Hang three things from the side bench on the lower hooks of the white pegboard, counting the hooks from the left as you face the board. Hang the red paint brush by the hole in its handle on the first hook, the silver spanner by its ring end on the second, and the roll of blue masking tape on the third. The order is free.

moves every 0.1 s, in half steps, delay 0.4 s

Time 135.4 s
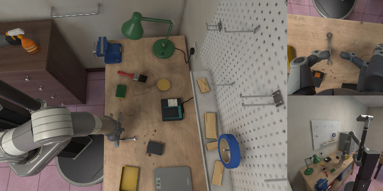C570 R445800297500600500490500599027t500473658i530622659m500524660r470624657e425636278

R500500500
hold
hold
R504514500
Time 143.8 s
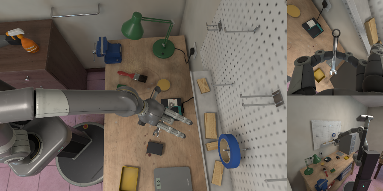C570 R514709306556583501565456438005t500483657i530616664m500512660r470617663e387611285

R507438510525526492500
R505438511525526492500
R504436512526524494500
R505438511526522494500
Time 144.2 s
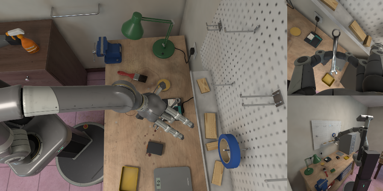C570 R516695308562579504548466419005t500483657i530616664m500512660r470617663e383609284

R509442509526522494500
R515448508522520496500
R522452509518516496500
R530462507513512496500
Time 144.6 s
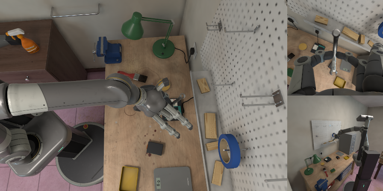C570 R518681311567574507530482406005t500483657i530616664m500512660r470617663e378607283

R537470506512508496500
R547476504508504498500
R553482503
R548488503
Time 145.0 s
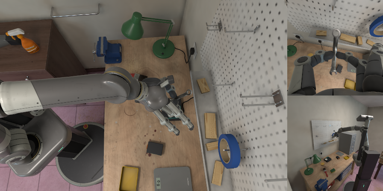C570 R522671313570571509517496401005t500483657i530616664m500512660r470617663e379608284

R539492503
R525492501
R515494499
R509498500
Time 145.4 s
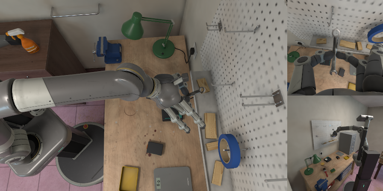C570 R533667314570570510515499401005t500483657i530616664m500512660r470617663e388611287

R504500500
hold
R499498498502502499500
hold
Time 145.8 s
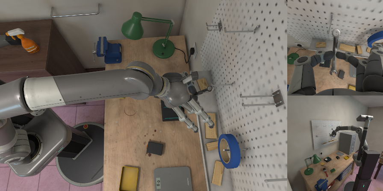C570 R538666314571570510515499401005t500483657i530616664m500512660r470617663e392613287

hold
hold
R498500505499500503500
R497500513
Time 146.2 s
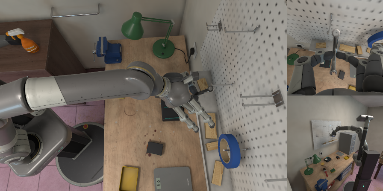C570 R538666314571570510514500401005t500483657i530616664m500512660r470617663e392613288

R499500521498498505500
R501502524497498508500
R501502520499500507500
R501502515500500504500
R500502509
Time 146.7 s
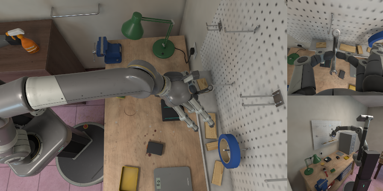C570 R538666315570571510514500401005t500483657i530616664m500512660r470617663e393613288

R500504504
R503506501
R504508500
R504508498
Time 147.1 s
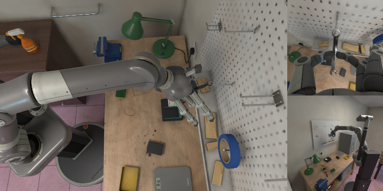C570 R538667320567574509515499401005t500483657i530616664m500512660r470617663e396615291

R504508498
R504508500
R506510499
R506510499
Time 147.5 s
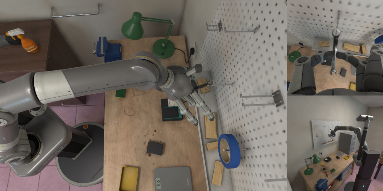C570 R539668320566574509515499401005t500483657i530616664m500512660r470617663e397616291

R506510499
R506512499500500496500
R509514500500500491500
R510516502503500483500t500503499m500495497r500499501
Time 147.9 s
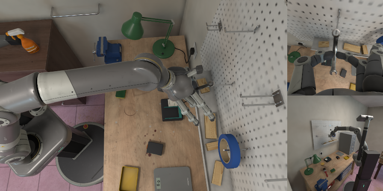C570 R540671320566574510515499401005t500483657i530616664m500512660r470617663e398616291

R512518501505500473500
R513518500504500467500
R517514503505500464500
R520514504506500463500t500504498i500503498m500494497r500498501
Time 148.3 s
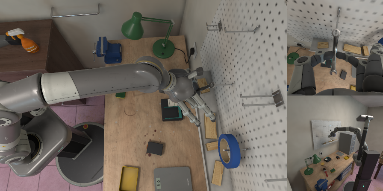C570 R542673320570571510515499401005t500483657i530616664m500512660r470617663e397616291

R524514504505500466500
R529510504504500471500t500505498i500502499m500492496r500497502
R530504503504500476500
R525504501503500483500t500506497i500498501m500491495r500497502
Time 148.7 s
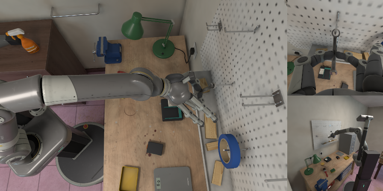C570 R546676321583554512515498401005t500483658i530616664m500512659r470616663e394615293

R518506500501500488500
R509506500t500507496i500499500m500490495r500497503
Rm500489494r500497503
hold
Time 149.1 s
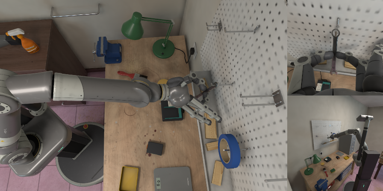C570 R553679322594533513515499401005t500483658i530618663m500511659r470613665e397619302

Rt500508495i500504497m500488493r500497502
hold
Rt500509494i500504497m500486492
Rt500507496i500502498m500489495r500499500
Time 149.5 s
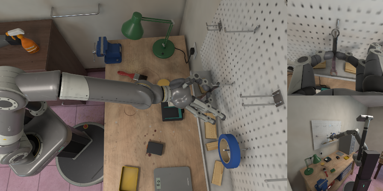C570 R555679322595529514515498401005t500483658i530611668m500511659r470611667e399620304

Rt500503499i500501500m500496499r500501500
Rt500499500i500501500m500501500
Rt500498500m500503500
Rt500496500m500504500
Rt500495500m500505500r500499500
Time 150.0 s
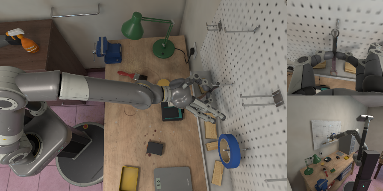C570 R555679322595529514515498401004t500483658i530610669m500511659r470608670e399620304

Rt500488500i500507495m500513500r500508494
Rm500513500r500511492
Ri500506495r500511492
Ri500505496r500505496
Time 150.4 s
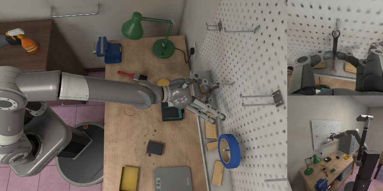C570 R555679322595529514515498401008t500481659i530611668m500513660r470610669e399620304

Rt500499499i500505496r500506495
Ri500507495r500506494
hold
Ri500506495r500503497
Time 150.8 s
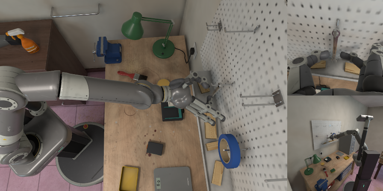C570 R555679322595529514515498401032t500471658i530614666m500526660r470618663e399620304

Ri500505495r500505496
Rr500505496
Ri500502498r500504496
hold
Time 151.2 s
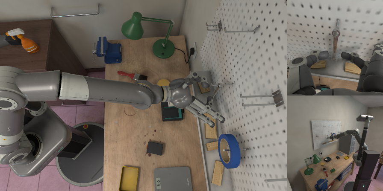C570 R555679322595529514515498401034t500470657i530620661m500527660r470620661e399620304

hold
Rr500504496
hold
hold
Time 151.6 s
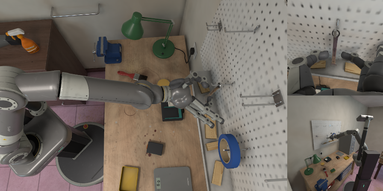C570 R555679322595529514515498401034t500470657i530624657m500527660r470623658e399620304

hold
hold
hold
hold
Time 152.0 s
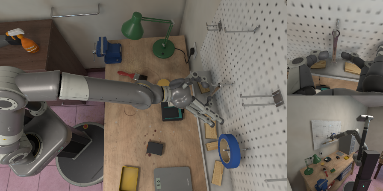C570 R555679322595529514515498401034t500470657i530625657m500527660r470621660e399620304

hold
hold
hold
hold
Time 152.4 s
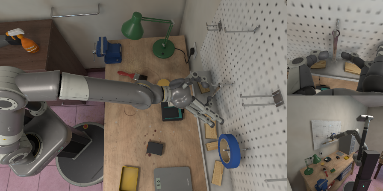C570 R555679322595529514515498401034t500470657i530625657m500527660r470622659e399620304

hold
hold
hold
hold
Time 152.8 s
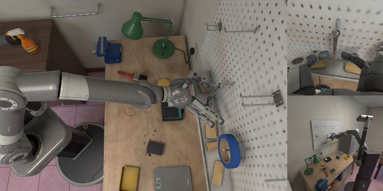C570 R555679322595529514515498401034t500470657i530625657m500527660r470622659e399620304

hold
R481496498499500507500t500498500m500502500
R460490495497500517500
R441484494496500524500
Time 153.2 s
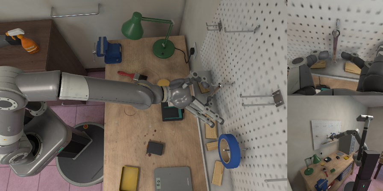C570 R555679322595529514515498401034t500470657i530625657m500527660r470622659e399620304

R430484495495500530500
R432494503488496530500
R438504515484490526500
R445512523480486519500
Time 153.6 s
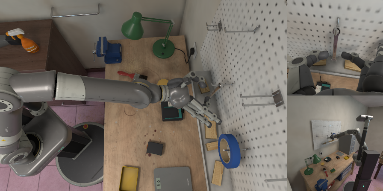C570 R549678321592537513515498401036t500469657i530625657m500529660r470622659e393616299

R449520528477484516500
R453526532476480514500
R458530537475478512500
R461532538476476510500
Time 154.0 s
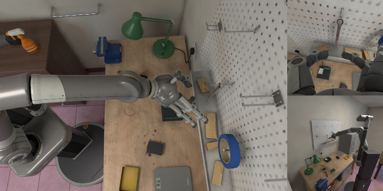C570 R534678322582555512520492402037t500468657i530625657m500529660r470622659e385611292

R461534539475474508500
R460536540475472508500
R461536542475472508500
R461534539476472505500
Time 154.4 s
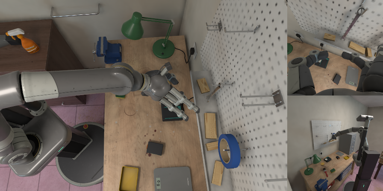C570 R524684330575565513536477410037t500468657i530625657m500529660r470622659e382610292

R461534539478470504500
R461536539479470506500
R461536539479470506500
R462536541479470506500
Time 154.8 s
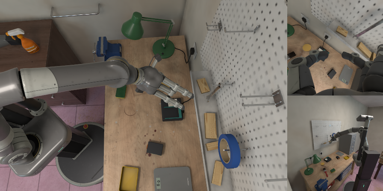C570 R515692339568571515556463426037t500468657i530625657m500529660r470622659e382610292

R462534541479470506500
R460534540480470505500
R461534539483468506500
R461538539483468506500
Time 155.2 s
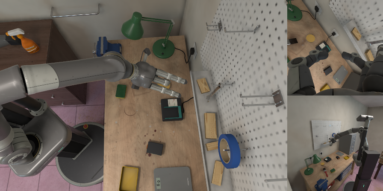C570 R506701348562577518572454448037t500468657i530625657m500529660r470622659e383610293

R462540537483468506500
R461544539481468507500
R463546538482468509500
R462550537485468510500
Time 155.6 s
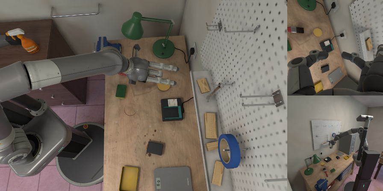C570 R499708356555581519582451471037t500468657i530625657m500529660r470622659e384611295

R464554536485468510500
R464558536485468510500
R464560536486470512500
R464562536486468512500
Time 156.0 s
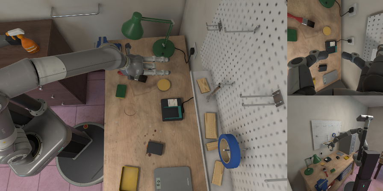C570 R490718365546587520589454500037t500468657i530625657m500529660r470622659e388613297

R465564533487466513500
R465564533488468513500
R466562535491468513500
R464564536491466513500
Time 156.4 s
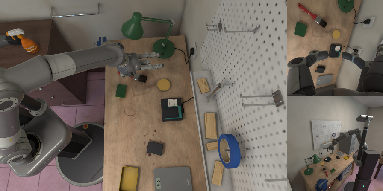C570 R481732374532593518588464530037t500468657i530625657m500529660r470622659e397619303

R464564536491466513500
R464564536494466514500
R463564534496466513500
R465564533496466513500
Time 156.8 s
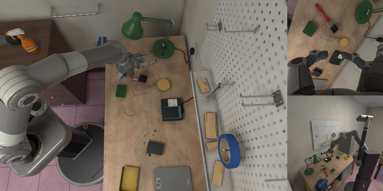C570 R472747381518597516580476555037t500468657i530625657m500529660r470622659e407628308

R466564535498466514500
R466564535500468513500
R468564534500470513500
R469566536500470513500
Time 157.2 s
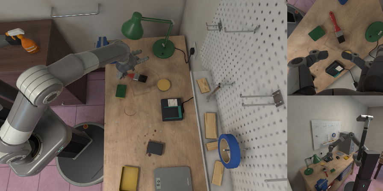C570 R465760388505599514566486574037t500468657i530625657m500529660r470622659e414636312

R473568536501472511500
R479570535502478508500
R484568535502484508500
R494562532502492504500
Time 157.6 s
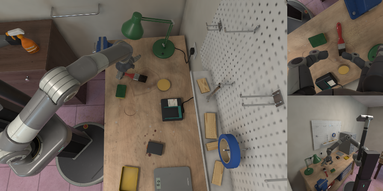C570 R456776397490599511544494590037t500468657i530625657m500529660r470622659e424653320

R502550526
R502534517502500499500
R503522510
R503510505
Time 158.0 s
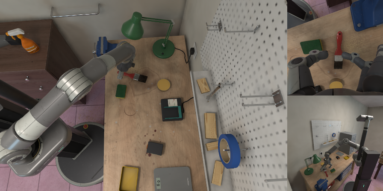C570 R452791405481598509529497596037t500468657i530625657m500529660r470622659e427670327

R499506503
hold
hold
hold
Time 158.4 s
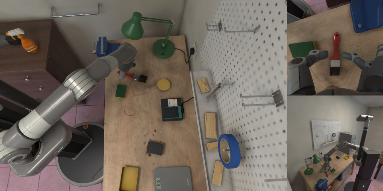C570 R453798409481598509529496596037t500468657i530625657m500529660r470622659e428675330

R504512500
R509530500
R510546502
R511552504
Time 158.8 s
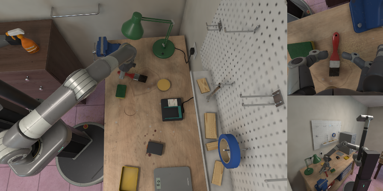C570 R453799409481598510529496596037t500468657i530625657m500529660r470622659e428676330

R510546502
R509540500
R504532500
R502526499
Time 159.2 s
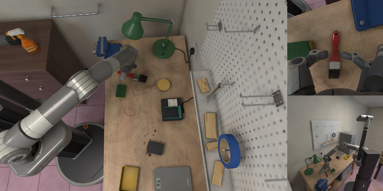C570 R455807409481598510529496596037t500468657i530625657m500529660r470622659e428684332

R500520500
R500516500
R500510500
R499506498
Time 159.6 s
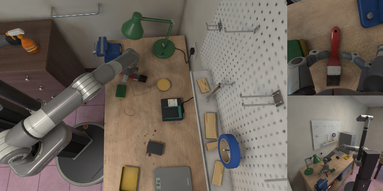C570 R456815410481598510529496596037t500468657i530625657m500529660r470622659e429691333

hold
Rt500500501
R500502500
hold
